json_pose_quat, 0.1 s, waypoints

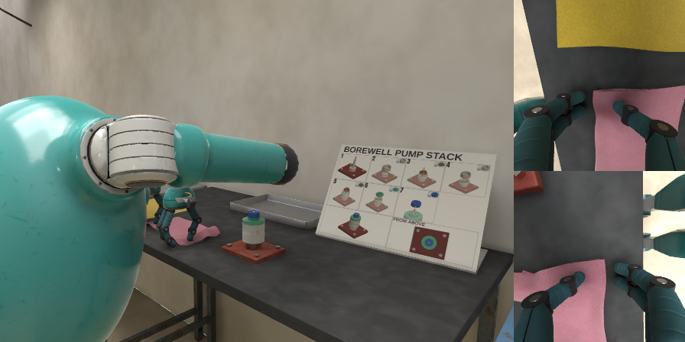R 320 52 17, 1 1 -100, -100 10 -1, 40, tips 0 -29 145, 12 28 146, -12 28 146. L 337 256 17, 0 0 -100, 100 -9 0, 39, tips 0 28 145, 12 -28 146, -12 -28 146. Base. Camera -230 -763 356, 71 68 -15, 69 -72 1
{"right": {"position": [0.320, 0.052, 0.017], "rotation": [0.007, -0.672, 0.741, -0.002], "gripper": 0.040, "thumb": [0.000, -0.029, 0.145], "index": [0.012, 0.028, 0.146], "middle": [-0.012, 0.028, 0.146]}, "left": {"position": [0.337, 0.256, 0.017], "rotation": [0.001, -0.737, -0.676, -0.002], "gripper": 0.039, "thumb": [0.000, 0.028, 0.145], "index": [0.012, -0.028, 0.146], "middle": [-0.012, -0.028, 0.146]}, "base": [0.000, 0.000, 0.000]}

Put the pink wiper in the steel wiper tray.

{"right": {"position": [0.323, 0.051, 0.014], "rotation": [0.004, -0.672, 0.740, -0.001], "gripper": 0.024, "thumb": [0.000, -0.018, 0.145], "index": [0.012, 0.017, 0.146], "middle": [-0.012, 0.017, 0.146]}, "left": {"position": [0.339, 0.256, 0.014], "rotation": [0.004, -0.737, -0.676, 0.003], "gripper": 0.023, "thumb": [0.000, 0.018, 0.146], "index": [0.012, -0.016, 0.146], "middle": [-0.012, -0.016, 0.146]}}
